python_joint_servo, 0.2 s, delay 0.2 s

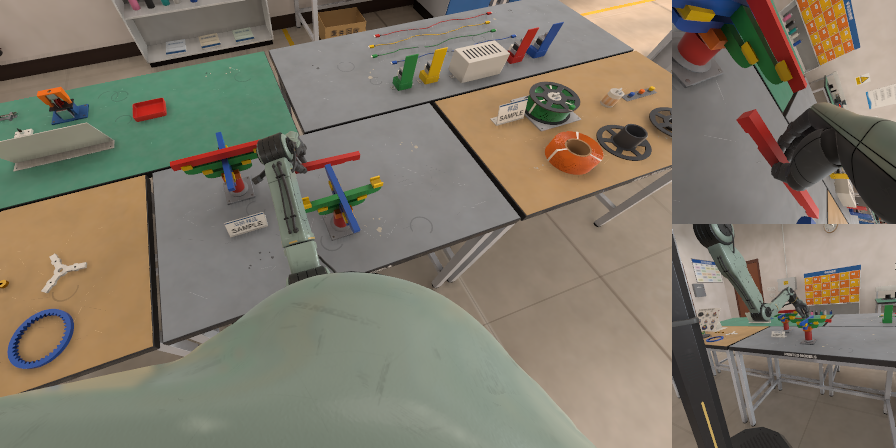R joints -26 25 86 -18 -71 -14, 710 234 142, 23 -37 -90, 85 52 1, 12, tips 20 38 148, 30 69 150, 9 69 150, -13 50 68. Torso joints 726. Base. Head 10 60. Camera 96 12 870, 49 9 -87, 17 -98 0
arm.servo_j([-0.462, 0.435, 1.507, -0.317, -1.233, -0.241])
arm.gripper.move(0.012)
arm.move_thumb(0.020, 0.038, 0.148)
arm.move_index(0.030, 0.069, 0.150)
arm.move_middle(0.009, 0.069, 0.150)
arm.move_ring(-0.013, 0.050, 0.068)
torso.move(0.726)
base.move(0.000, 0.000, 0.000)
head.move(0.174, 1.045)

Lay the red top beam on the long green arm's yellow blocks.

arm.servo_j([-0.451, 0.441, 1.779, -0.296, -1.502, -0.336])
arm.gripper.move(0.000)
arm.move_thumb(0.023, 0.067, 0.137)
arm.move_index(0.028, 0.056, 0.144)
arm.move_middle(0.007, 0.055, 0.143)
arm.move_ring(-0.013, 0.051, 0.068)
